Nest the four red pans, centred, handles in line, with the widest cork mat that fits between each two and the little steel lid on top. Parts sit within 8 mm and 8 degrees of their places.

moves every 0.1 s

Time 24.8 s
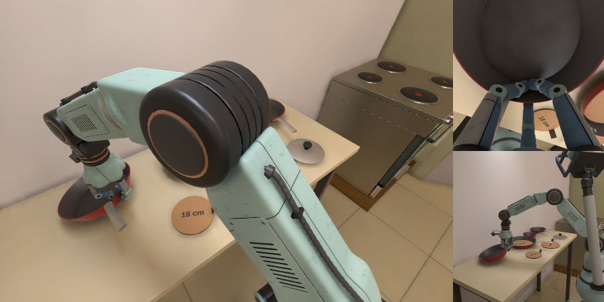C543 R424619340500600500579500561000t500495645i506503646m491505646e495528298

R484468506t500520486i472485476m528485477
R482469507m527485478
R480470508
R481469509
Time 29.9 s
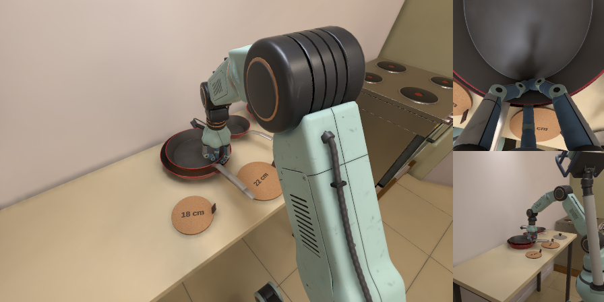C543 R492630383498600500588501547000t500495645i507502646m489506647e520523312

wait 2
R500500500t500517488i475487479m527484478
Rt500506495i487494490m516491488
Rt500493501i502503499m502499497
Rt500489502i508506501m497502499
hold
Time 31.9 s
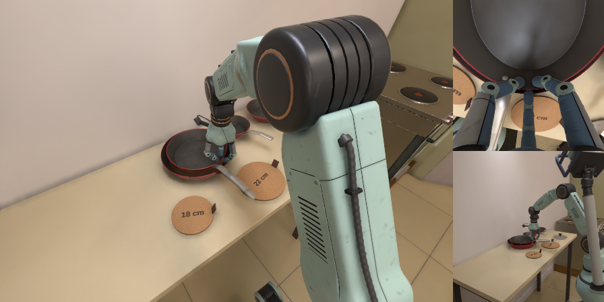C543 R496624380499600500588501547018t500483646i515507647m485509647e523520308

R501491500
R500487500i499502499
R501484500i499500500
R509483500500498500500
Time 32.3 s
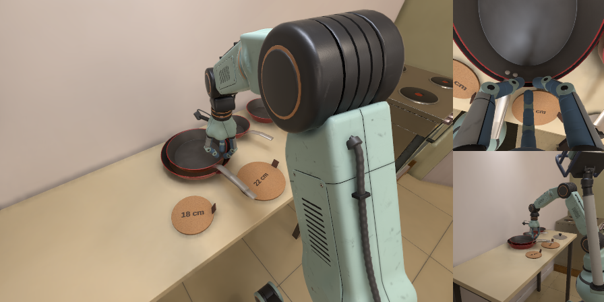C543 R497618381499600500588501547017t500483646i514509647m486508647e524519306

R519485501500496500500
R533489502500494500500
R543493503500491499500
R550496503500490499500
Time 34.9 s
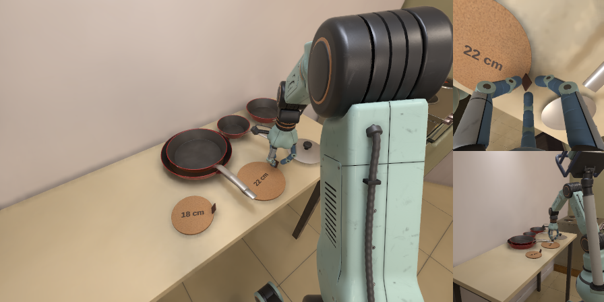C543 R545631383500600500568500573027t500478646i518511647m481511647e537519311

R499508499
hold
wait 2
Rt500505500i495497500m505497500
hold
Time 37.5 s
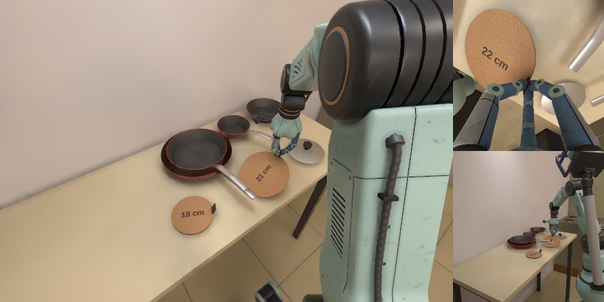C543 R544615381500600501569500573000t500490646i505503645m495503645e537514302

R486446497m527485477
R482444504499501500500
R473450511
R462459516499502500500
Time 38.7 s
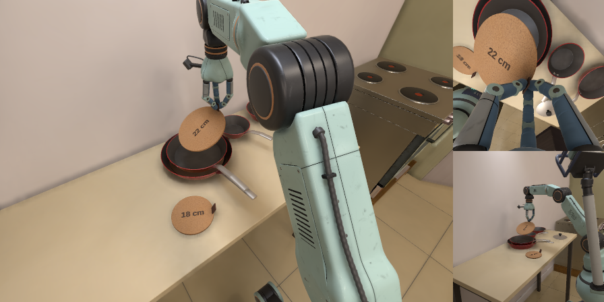C543 R491586401501600500576499565000t500489646i505502645m495502645e520529319

R474522511
R487520506
R495514502
hold
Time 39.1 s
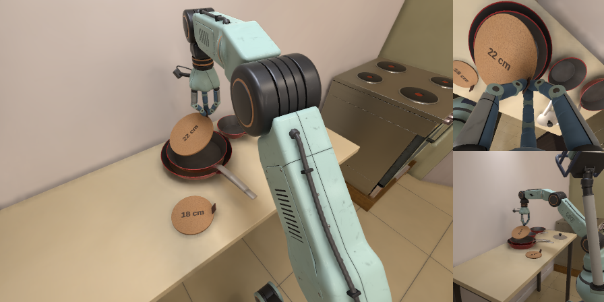C543 R484594404501600500576499565000t500489646i505502645m495503645e516534324

hold
hold
hold
hold
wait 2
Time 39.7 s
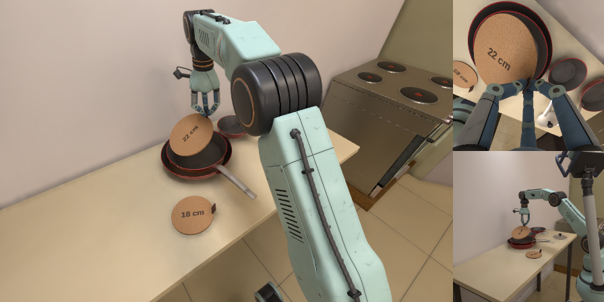C543 R484594404500600500576500565000t500489646i505502645m495503645e517534323

R501506499
R502514498
R502523497
R502530498499499501500
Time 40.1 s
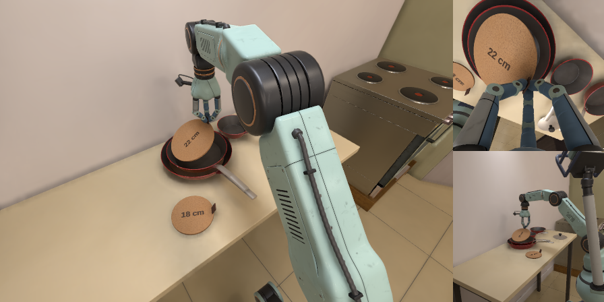C543 R484602403500600500576500565000t500489646i505502645m495503645e517533323

R504535501
R508536505
R510534507
R509531507
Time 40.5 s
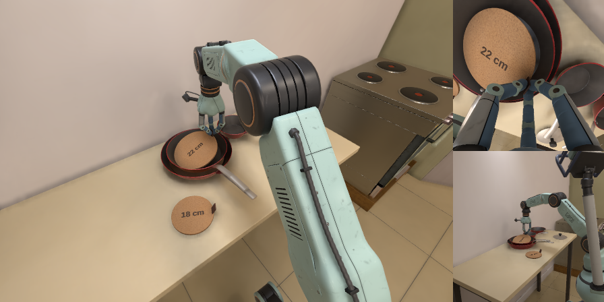C543 R488617405499600499576501565000t500490646i505503645m495503645e517535325

R507526506
R505519504
R503514503
R502512502
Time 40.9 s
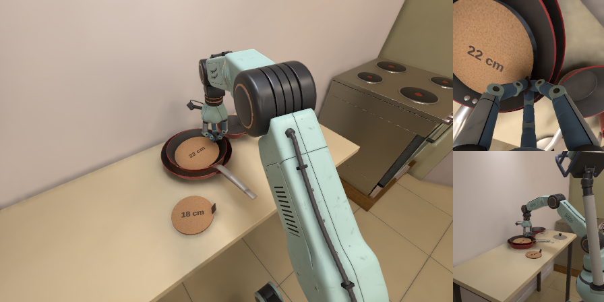C543 R489624407499600499576501565000t500490646i505504646m495504646e518538328

R502507501
R501502500
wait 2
Rt500520487i477485479m524485479
R500499500t500507495i491494491m509494491
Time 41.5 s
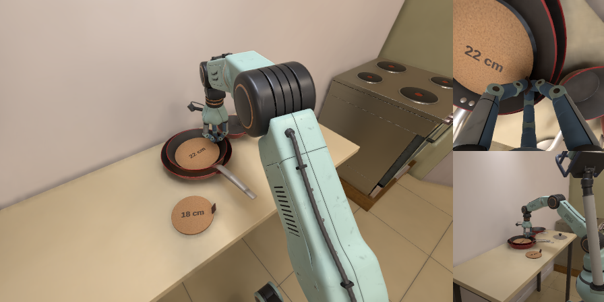C543 R490626407499600499576501565000t500490646i505504646m495504646e518539329

R500498500t500491500i509504499m491504499
R500497500t500486501i515508501m485508501
R500497500t500485502m486507502
R500496500t500492501i511505502m490505502
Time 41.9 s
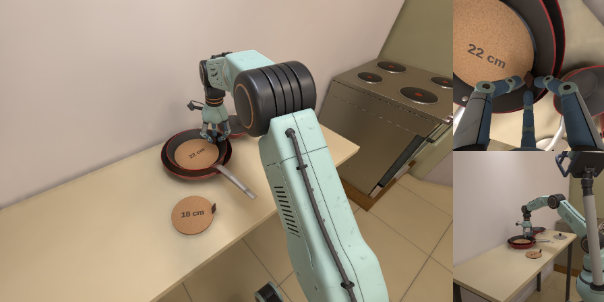C543 R490625407499600500576501565027t500476647i518511646m483509646e518538328

R502494502t500498500i507503501m493504502
R504491503t500501500i505502501m494504501
R505487504
R505485504i501501500
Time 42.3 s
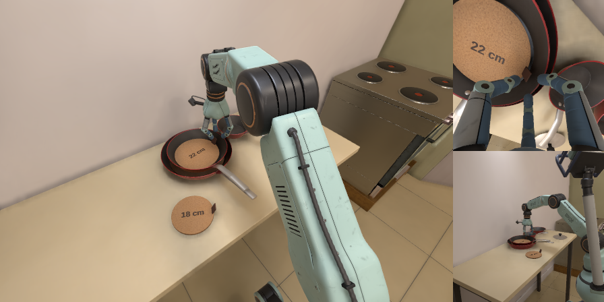C543 R491620409499600500576501565036t500476647i523513647m477513647e518538328

R503491503i498500500m501500500
R501497501m502499500
Ri498499500
R500500500m502499500
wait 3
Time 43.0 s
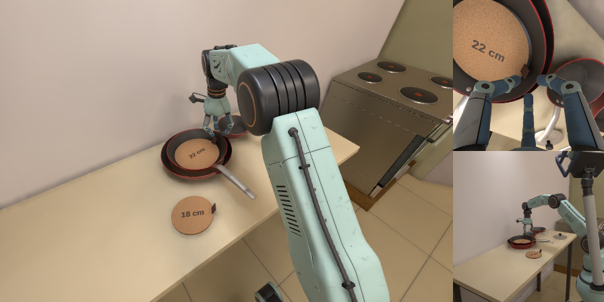C543 R492619409499600500576501565032t500476647i521512647m479512647e519538328

R503495502500499499500
R508489505500498499500
R518488512500496500500
R528490518500493500500
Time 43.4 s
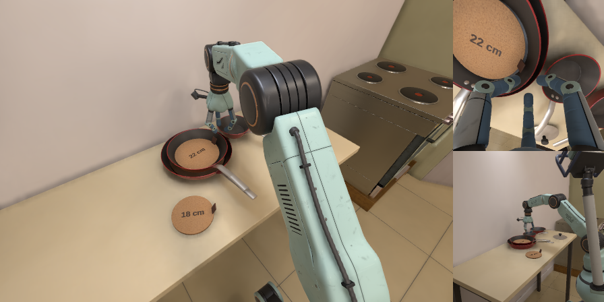C543 R496615412500600499573500568032t500476647i521512647m479512647e520539330

R533492521501492500500
R532495520501492499500
R525496516500494499500
R517498511500496500500
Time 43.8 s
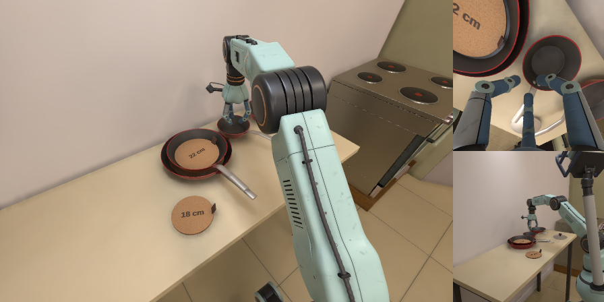C543 R509612420500600500566500576032t500476647i521512647m479512647e525543335

R508499505
R503500501500499500500
hold
R499500500
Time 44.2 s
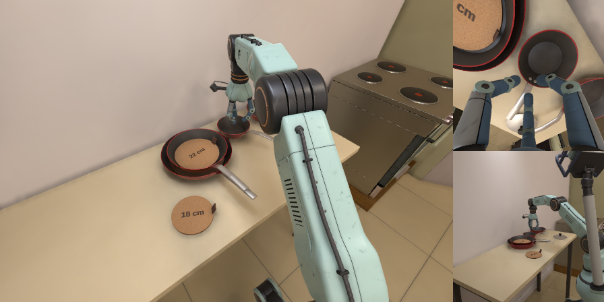C543 R511612421500600500564500577032t500476647i521512647m479512647e527544336

hold
B500498500
B502493500
B504487500
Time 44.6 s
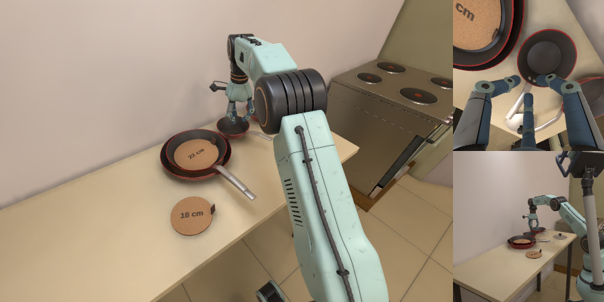C543 R511612421500600500564500577032t500476647i521512647m479512647e526544336

B505482500
B506478500
B507473500
B508470500
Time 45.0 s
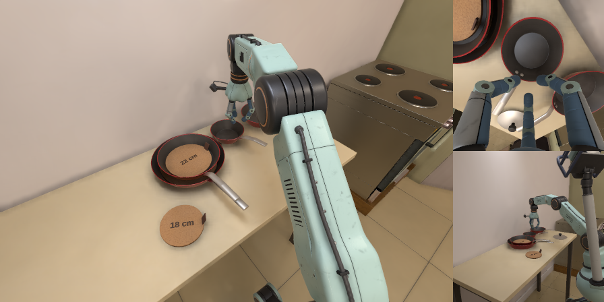C543 R511612421500600500564500577032t500476647i521512647m479512647e526544335

B509467500
B510465500
B510464500
B510464500
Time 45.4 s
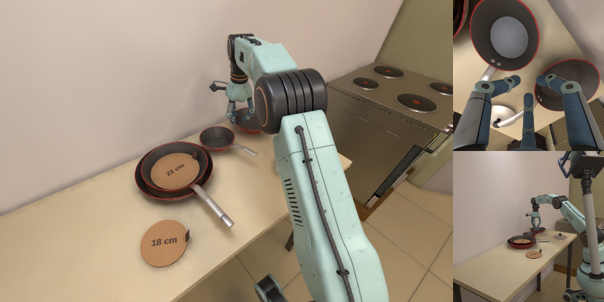C543 R511612421500600500564500577032t500476647i521512647m479512647e525544334

B510463500
B510464500
B510466500
B509469500
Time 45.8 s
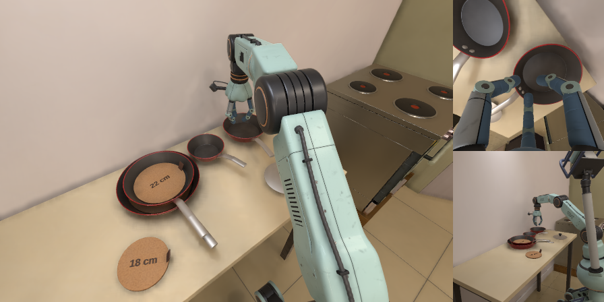C543 R511612421500600500564500577032t500476647i521512647m479512647e525544334

B508472501
B507476501
B505480500
B504485500
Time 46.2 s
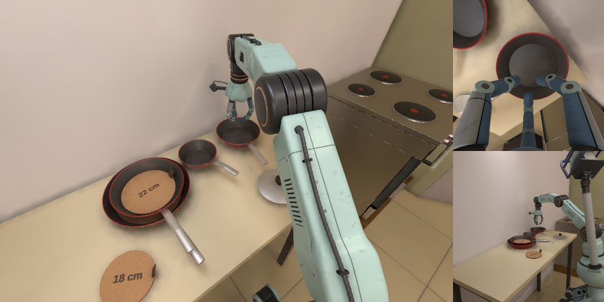C544 R511612421500600500564500577032t500476647i521512647m479512647e526544335

B503490500
B501495500
hold
hold
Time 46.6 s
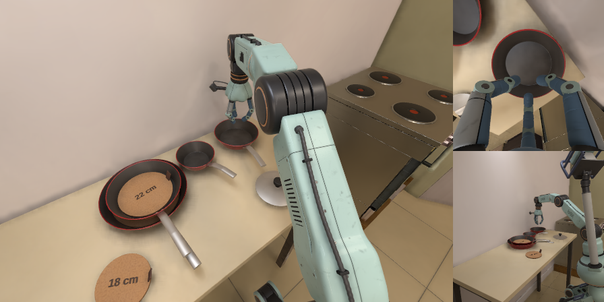C543 R511612421500600500564500577032t500476647i521512647m479512647e526544336

hold
hold
hold
hold
Rt500498500i501501500m498501500
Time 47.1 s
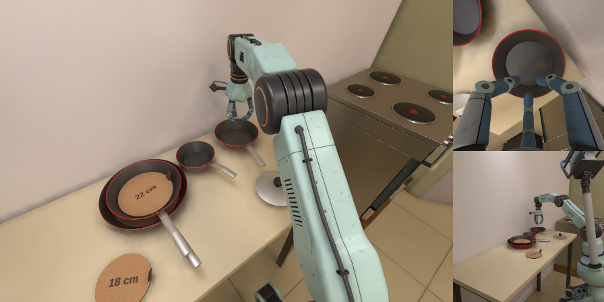C543 R511612421500600500564500577032t500476647i521512647m479512647e526544336

Rt500482504i515509504m484509504
Rt500453501i542524501m458524501
Rt500434490i560535490m440535490
Rt500437478i555532481m445532481
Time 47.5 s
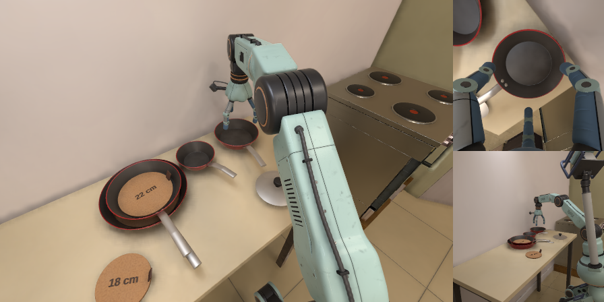C543 R511612421500600500564500577142t500419645i568539647m432539647e526544336

Ri538522479m462522479
Rt500482488
Rt500491493
Rt500494494
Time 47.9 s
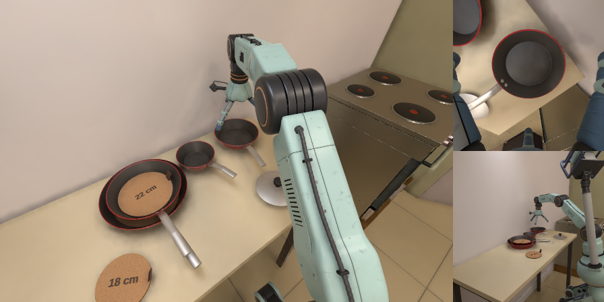C543 R511612421500600500564500577142t500392629i595555629m405555629e526544336

hold
Rt500502501i498499501m502499501
R500505500t500501500i499499500m501499500
R499511500
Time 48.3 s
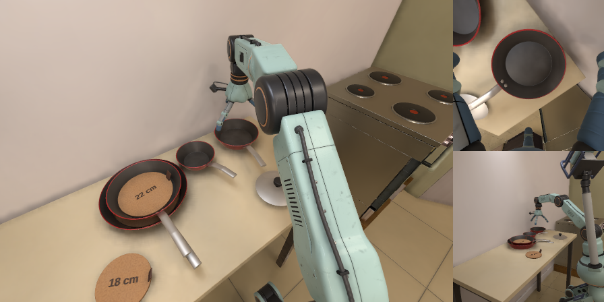C543 R511613421500600500564500577142t500392628i593554630m407554631e526544336

R499521500t500501500i499500500m501499501
R499529500t500502501
R499530501
R500526501
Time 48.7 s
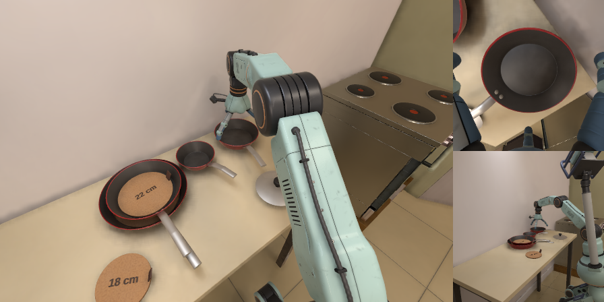C543 R510625421500600500564500577142t500394629i591553631m407553631e526546337

R500520500
R500516499
R500510500
hold
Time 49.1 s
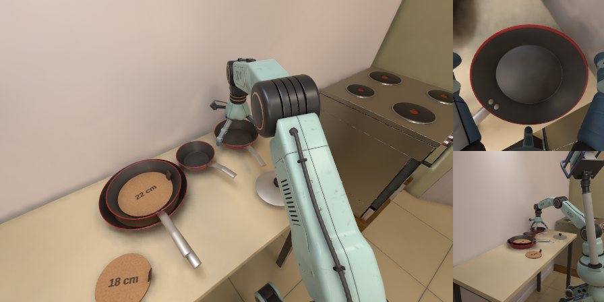C543 R510631421500600500564500577142t500394629i591553631m407553631e525548338

hold
Rt500502503i498498502m502499502
Rt500505505i495497503m505497503
Ri495497503
Rt500505504i496497503m504498502
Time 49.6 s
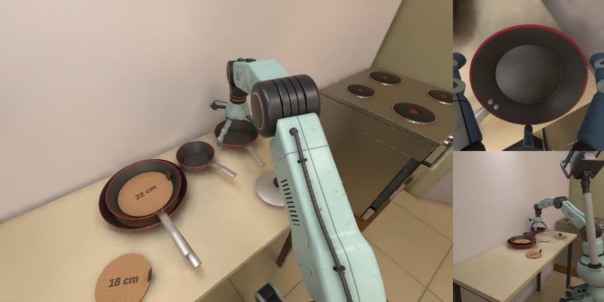C543 R510631421500600500564500577142t500397632i588551634m411551633e525548338

Rt500505504i496497504m504498503
Ri496497504m505498504
Rt500504503i495497504
Rt500504503i499500500m505497504
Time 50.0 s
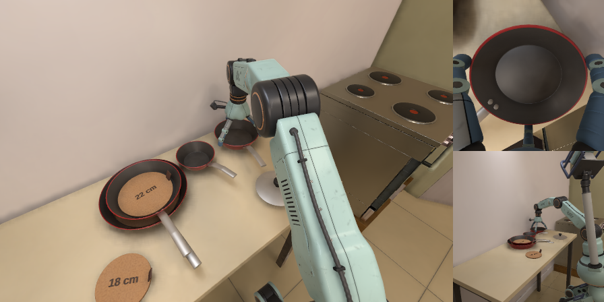C543 R510631421500600500564500577142t500403637i584548637m416549637e525548338

Rt500504503m501500500
Rt500502501i494497504m504497503
Rt500506503i487492508m510494506
Rt500510504i480488510m517489509
Rt500511505m518490509
R500496499t500511505
R500489499
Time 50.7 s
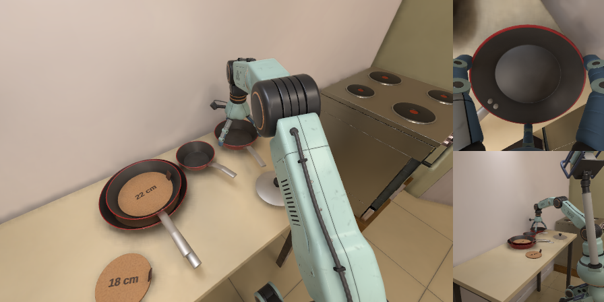C543 R510630421500600500564500577142t500405638i582547639m418547639e525547338

R496478496500499500500
R491469490
R482466481500498500500
R472468472500496500500
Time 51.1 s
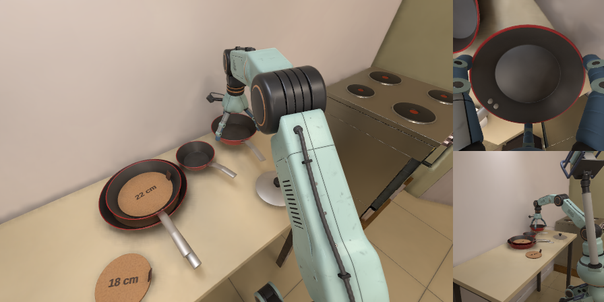C543 R506619417500600501563500578142t500405638i582547639m418547639e524541333

R465476465500495500500
R462484462499494500500
R461491461499494500500
R460495461499495500500
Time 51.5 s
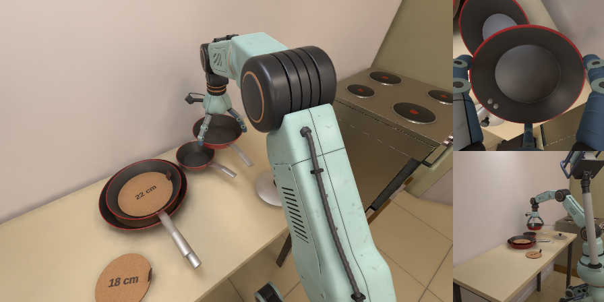C543 R490612401500600501556499583142t500405638i582547639m418547639e519530321

R460497461499495500500
R460499460499494500500
R460499461499494501500
R461498461499495501500
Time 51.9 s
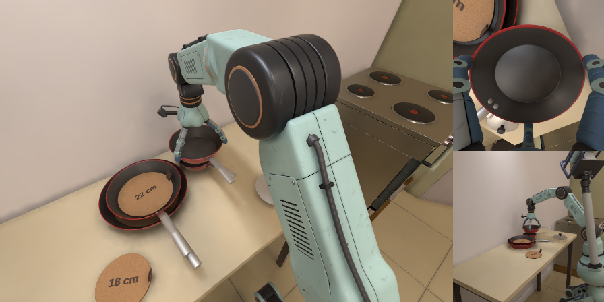C543 R473612384500600501549499587142t500405638i582547639m418547639e515525311

R461498461500495500500
R460498460500494500500
R460499460499494500500
R461499461499495501500
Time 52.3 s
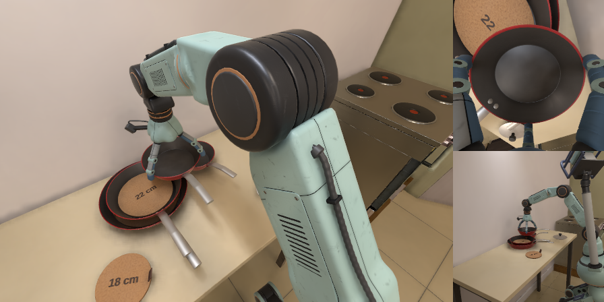C543 R456612367500600501541499591142t500405638i582547639m418547639e510522304

R463499463499495501500
R466498466499495500500t500512505m516491507
R473498473499496500500
R481499482
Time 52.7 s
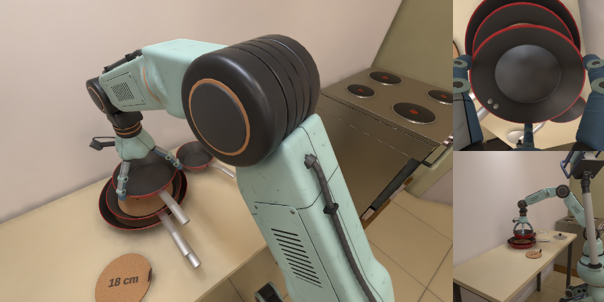C543 R441612352500600501535499594142t500405638i582547639m418547639e506522300

R490499490499499501500
hold
hold
hold
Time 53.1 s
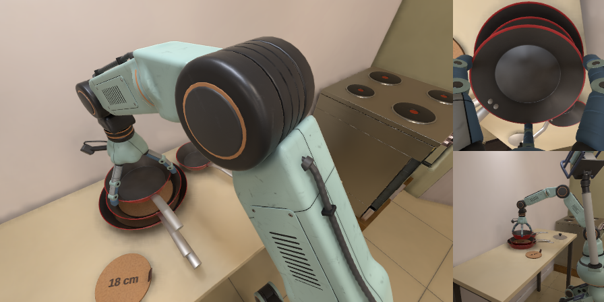C543 R439612350499600500534500594142t500405638i582547639m418547638e505522299

R500498500
hold
hold
R500507501500500499500
R500516502
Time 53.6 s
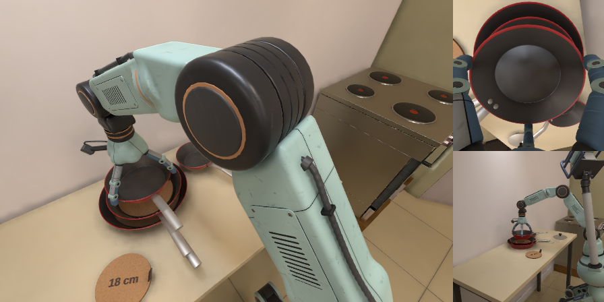C543 R438613350500600500534500594142t500405638i582547639m418547638e504523299

R500521502
R500521501
R500518500
R500512500
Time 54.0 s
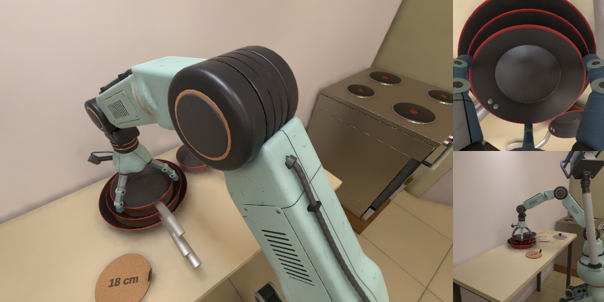C543 R438622351500600500534500594142t500405638i582547639m418547638e502525301

R501506500
hold
hold
R500501500499501499500
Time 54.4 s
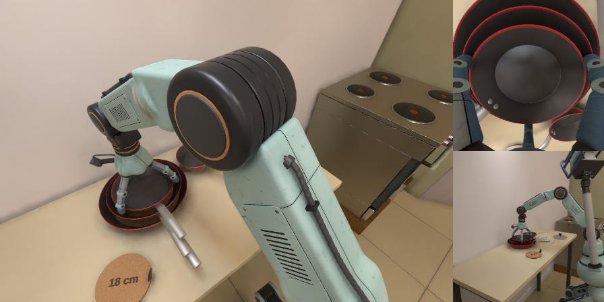C543 R438624351500600501534499594142t500405638i582547638m418547638e502525301

hold
R500500500499500499500
hold
R500502500t500509504i486493507m511493506
Rt500503502i495498503m504498503
Rt500499499i501500499m499501499
